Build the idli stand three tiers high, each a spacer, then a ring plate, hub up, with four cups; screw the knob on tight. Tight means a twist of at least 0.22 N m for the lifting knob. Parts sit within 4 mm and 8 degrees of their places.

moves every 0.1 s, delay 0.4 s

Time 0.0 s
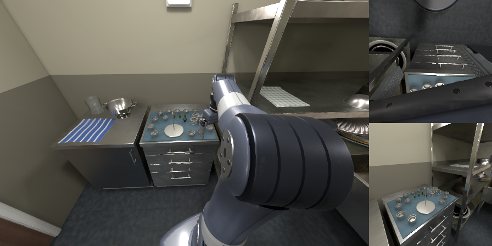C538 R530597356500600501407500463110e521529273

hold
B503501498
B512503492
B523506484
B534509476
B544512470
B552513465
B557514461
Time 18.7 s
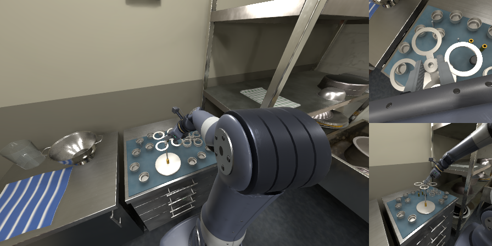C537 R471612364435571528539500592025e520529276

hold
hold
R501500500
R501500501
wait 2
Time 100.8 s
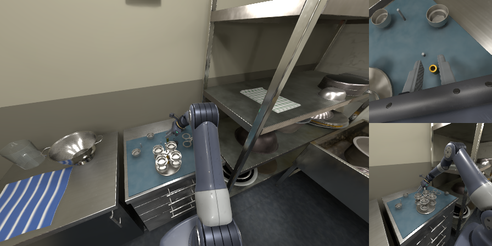C538 R464651410429571500500500600028e513562340

R501504499
R501514499
R501520499500500500497
R501519499
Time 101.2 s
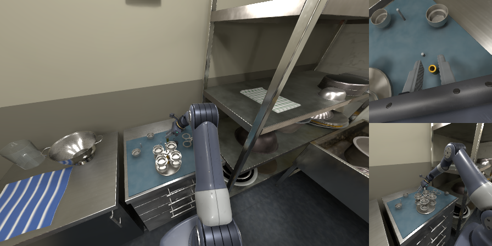C538 R464651410429571500500500600028e513562340

R502513498
hold
R501500499
R500499499500500500483
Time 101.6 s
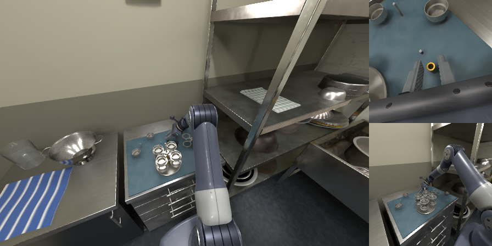C538 R464657410429571500500501600025e513566343

hold
hold
hold
hold
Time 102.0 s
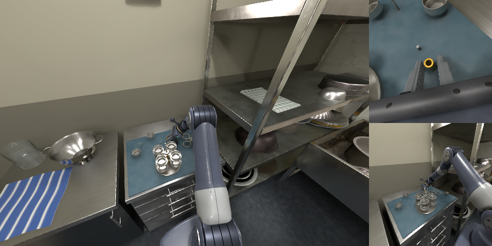C538 R464660410429571500500500600021e513566344

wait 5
R500487499
R500474498
R501460496501502500500
R502454492500504500500
R503451485500506500500
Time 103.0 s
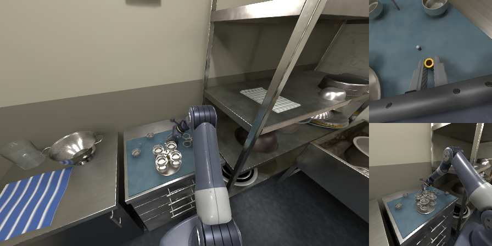C538 R464660410429571500500501600014e513566343

R503455477500508500500
R503460469500509500500
R504464464500510500500
R506469461500510500500
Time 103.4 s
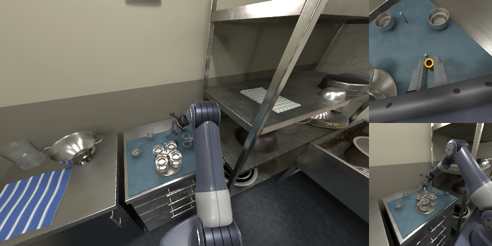C538 R465642407429571503505500600014e514554332

R506472458499509500500
R506475457499509500500
R506477456500509500500
R506481456500509500500
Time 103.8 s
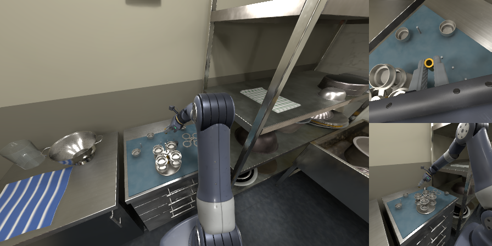C538 R466627396430571513517500598014e516542316

R505485459500507500500
R504492468500504500500
R503498480499502500500
R502501491
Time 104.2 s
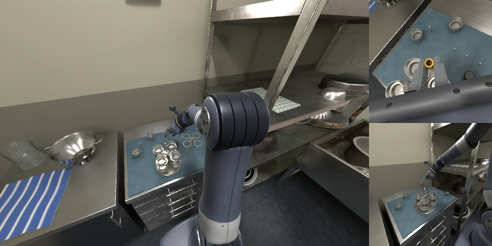C538 R469615375433570524533500594014e519530286

hold
hold
hold
hold
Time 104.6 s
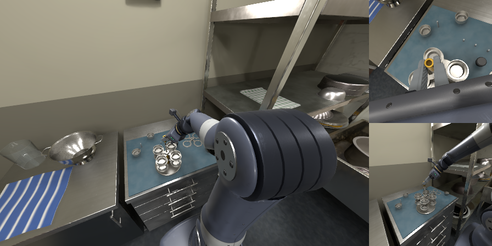C537 R470612363435570528539501592014e520529274

hold
R500499501
hold
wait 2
R500503500499500497500
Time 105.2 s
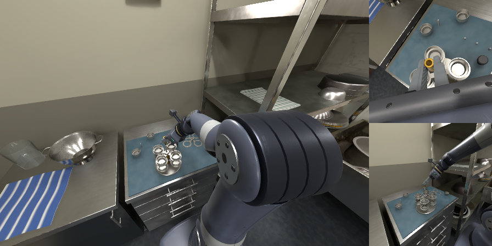C537 R470612363435571527539501592014e520529274

R500506500498500495500
R501507500499500496500
R501508499
R500510499
R499510500
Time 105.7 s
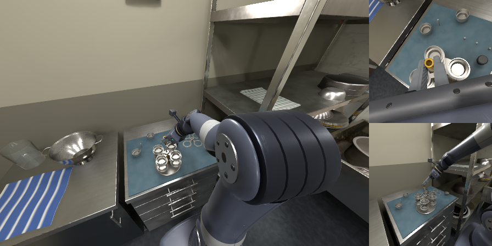C537 R470613363436572527539500592014e520529275

R499511501
R499510500
R499506500
hold
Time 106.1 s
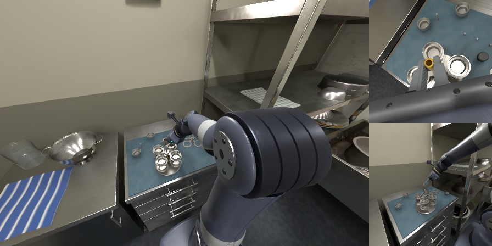C537 R470617363438574526539500592014e520529277

hold
R500511500501500503500
R501522499502500505500
R501524499501500504500
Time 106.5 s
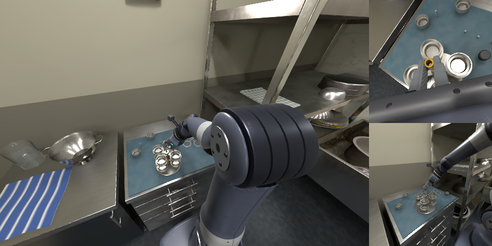C537 R470620363439574526539500592014e519530279

R501519499
R501512500
R501507500500500500513
hold
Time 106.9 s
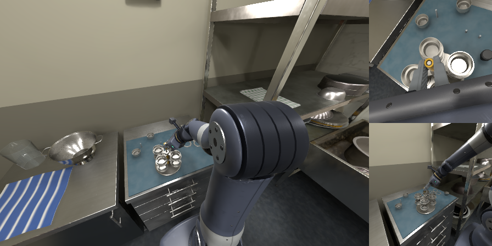C538 R470626362435571527539500592014e519530284

hold
hold
hold
hold
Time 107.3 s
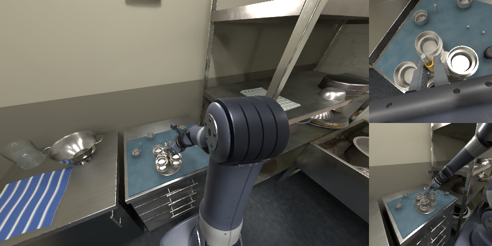C538 R471631363435571527539500592021e518531287

R507493497
R514487496
R520487504500501500500
R524491516500502500503
R526498528500504500500
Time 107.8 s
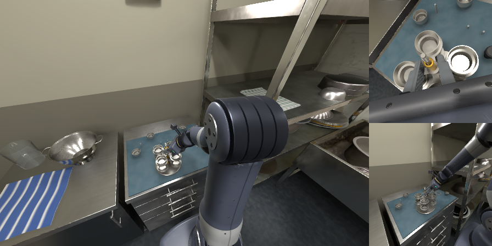C538 R472630362435571527539500592027e519531286

R528504538500506500500
R527508541500506500500
R527510543500507500504
R526512542500507500500
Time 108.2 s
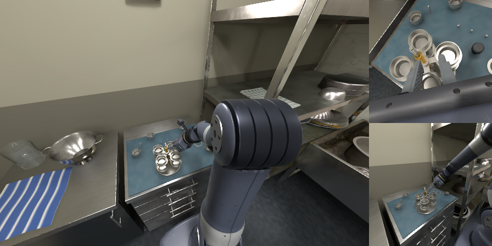C537 R480626367435571529541500591030e520530284

R525514542501508500503
R524516541501508500500
R524519541500507499500
R523523538500507499500
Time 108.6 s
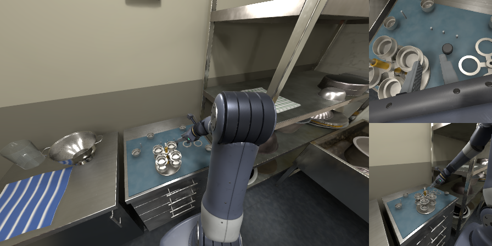C538 R492630385438571535550501587034e523534298

R521526535501507500500
R517531529501507500500
R512533521500505500500
R507527512500503500500
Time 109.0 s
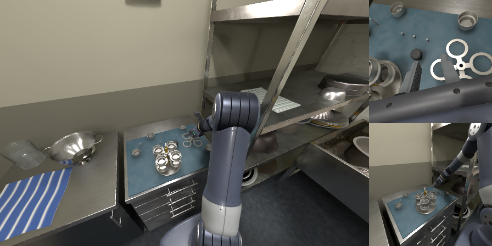C538 R503639405443571542560501580037e528542317

R503519505501502500500
R501509500
hold
R500499499
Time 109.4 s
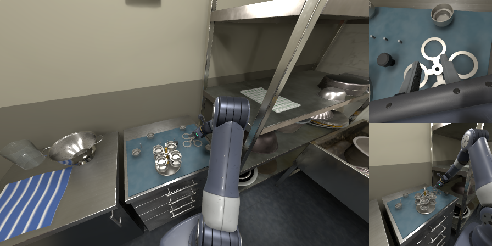C538 R509653415446571545565501576037e531552329

hold
hold
hold
R500499499
R500499498
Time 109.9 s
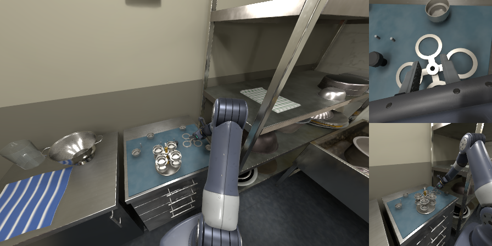C538 R509656415446570547566500575037e531553331

hold
R500499499
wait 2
R500506499
R500512499
R500514499
R501511499
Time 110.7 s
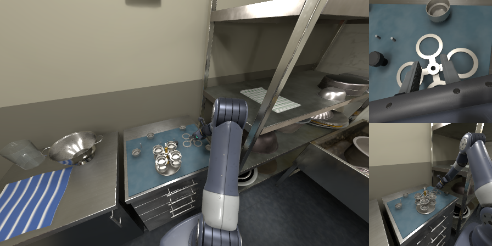C538 R509655415446570547566500575037e531553331

R501506499
hold
hold
R500500499500500500479
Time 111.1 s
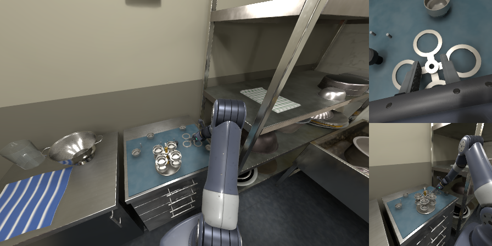C538 R509661415446570547566500575037e532555333

hold
hold
R500499499
hold
hold
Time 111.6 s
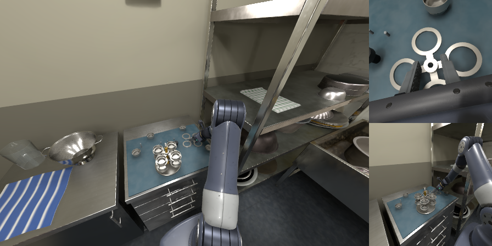C538 R509661415446571547566500575030e532556334

R500485499
R500470499
R499456499
R498448497500499500500
R493445489500497500500
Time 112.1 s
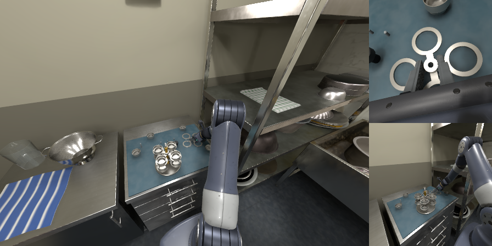C538 R509661414446571546566501575025e532554332

R487450481500495500500
R480453474500494500500
R476458469500493500500
R474465465500492500500
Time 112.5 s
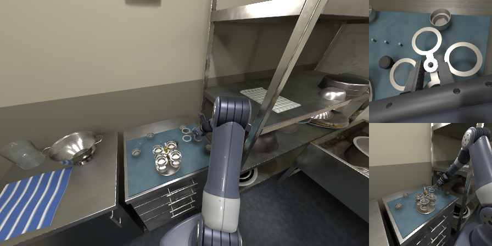C538 R509641414446571546565500576025e529545321

R472469462500492501500
R469474459500492501500
R469480458500492500500
R468485456500493500500
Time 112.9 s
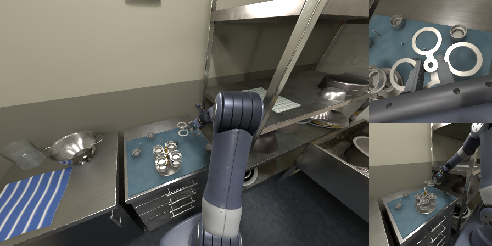C538 R500622402443571541558500582025e525536304

R467489455500493500500
R467496456500493501500
R470503459499494501500
R478507469499496500500
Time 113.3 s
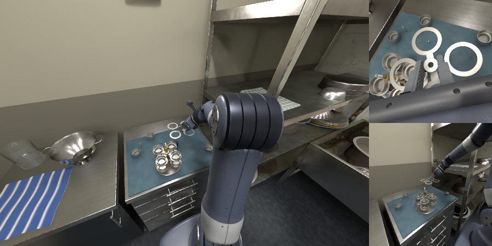C538 R486612384438571534548500588025e521531287

R487509481500498500500
R495506492
hold
hold
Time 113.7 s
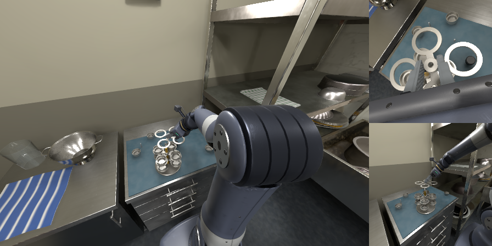C537 R472611366435571528540500592025e520529275

hold
hold
hold
R501500501
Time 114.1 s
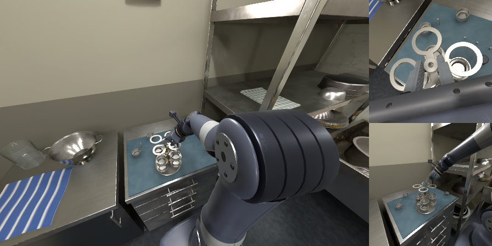C538 R470614362435571527539500592025e520529275

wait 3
R500502499499500498500
R501504499498500495500
R501506500
R501508500
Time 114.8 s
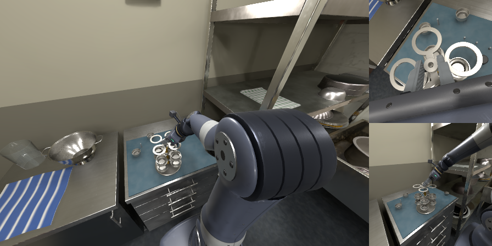C538 R470614363435571527539500592025e520529275

R500510500
R499510500
R499510500
R500509500
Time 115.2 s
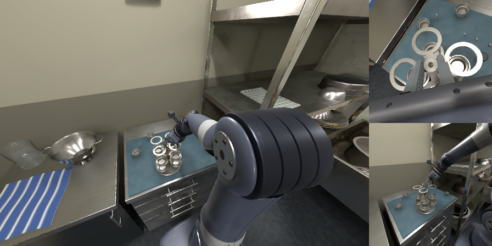C537 R470616363438574526539500592025e520529276

R500508499501500503500
R502506499502500505500
R502504499
R501503500501500501512
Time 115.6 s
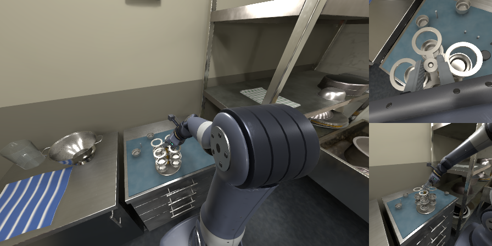C538 R470621363438574526539500592025e519530280

hold
hold
hold
hold
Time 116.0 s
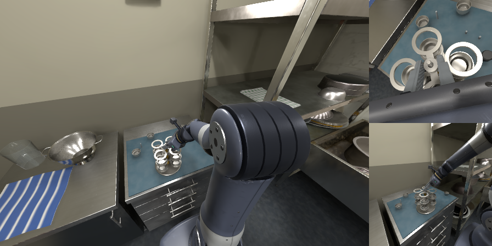C538 R471623362435571527539500592025e519530281

hold
R507493497
R511486495
R503484499499500499500
R489487508499499498503
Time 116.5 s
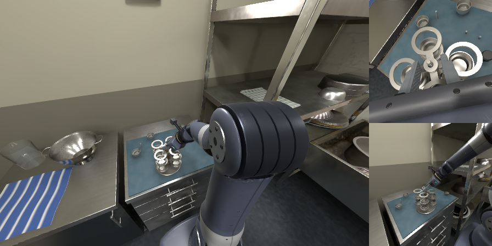C538 R471624363435571528539500592037e519530281

R474493519498499495500
R465498527497499492508
R462504532496498491500
R464508535496498490506
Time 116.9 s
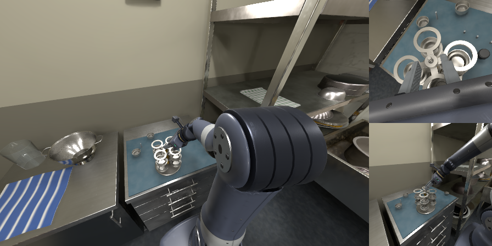C537 R472619362436572527539500592037e520530278

R467513536496499490500
R470515537496499490507
R473518538496498489500
R476520539496498489507
